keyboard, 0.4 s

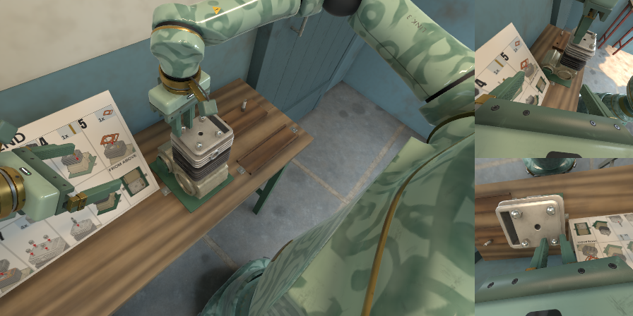R -52 446 363, 0 100 0, -63 0 -78, 23. L -201 434 240, 46 58 67, 83 -1 -56, 110. Base. Camera 1457, 12 83 55, 99 -15 0

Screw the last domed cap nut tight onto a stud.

R> e18 x12
